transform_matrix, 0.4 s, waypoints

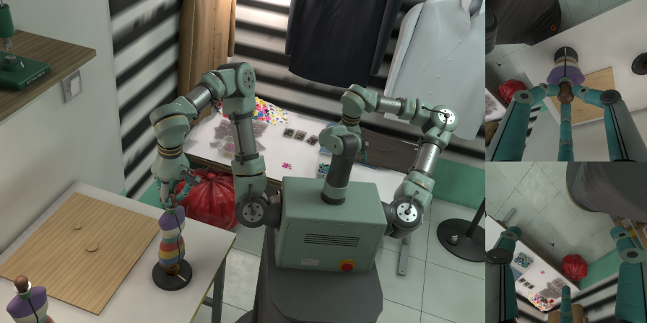R 380 -95 169, 0 0 -100, 0 100 0, 142, tips 0 -82 147, 71 41 147, -71 41 147. L -47 438 315, 0 0 -100, -98 18 0, 23, tips 0 19 146, 17 -10 146, -17 -10 146. Base. Camera -988 294 1191, 79 -3 -62, 3 -100 8
right matrix: -1.000 -0.001 -0.002 0.380 -0.001 1.000 -0.001 -0.095 0.002 -0.001 -1.000 0.169; gripper: 0.142; thumb: 0.000 -0.082 0.147; index: 0.071 0.041 0.147; middle: -0.071 0.041 0.147
left matrix: -0.177 -0.984 0.005 -0.047 -0.984 0.177 0.002 0.438 -0.003 -0.004 -1.000 0.315; gripper: 0.023; thumb: 0.000 0.019 0.146; index: 0.017 -0.010 0.146; middle: -0.017 -0.010 0.146
base: 0.000 0.000 0.000

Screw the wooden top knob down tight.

right matrix: -1.000 0.000 -0.001 0.380 0.000 1.000 0.000 -0.095 0.001 0.000 -1.000 0.169
left matrix: -0.832 -0.554 0.008 -0.048 -0.554 0.832 0.003 0.438 -0.008 -0.001 -1.000 0.316; gripper: 0.009; thumb: 0.000 0.014 0.144; index: 0.011 -0.006 0.143; middle: -0.010 -0.007 0.143
base: 0.000 0.000 -0.001
